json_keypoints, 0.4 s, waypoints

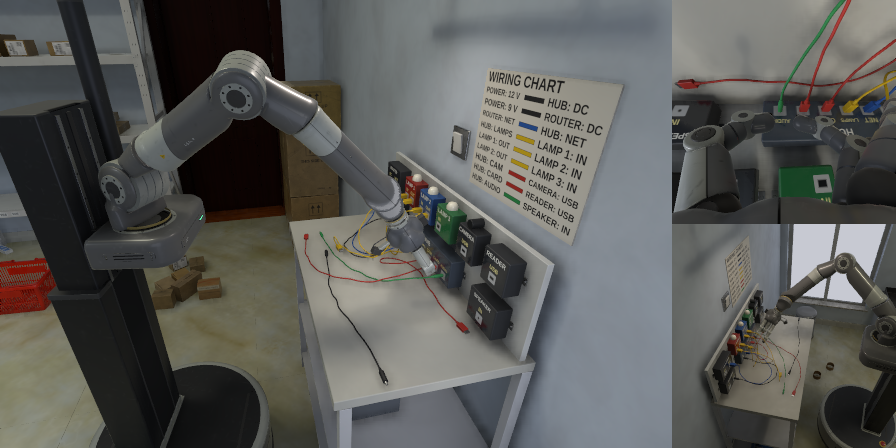R 791 15 98, 50 17 -85, -21 98 7, 22, tips 0 -24 158, 30 125 157, 0 22 160, -30 124 158. Camera 507 -860 671, 4 89 -45, 100 -4 -1
{"arm": {"points": [730.7, -5.3, 199.4, 795.2, -5.4, 96.0, 786.4, 35.8, 99.2], "thumb": [0.0, -23.8, 157.8], "index": [30.3, 124.6, 156.7], "middle": [0.0, 21.7, 160.3], "ring": [-30.3, 123.8, 157.9]}}

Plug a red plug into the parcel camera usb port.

{"arm": {"points": [706.3, -29.9, 208.9, 744.0, -46.4, 94.2, 753.5, -5.3, 99.2], "thumb": [0.0, -23.7, 157.9], "middle": [0.0, 21.5, 160.3], "ring": [-30.3, 125.1, 157.3]}}
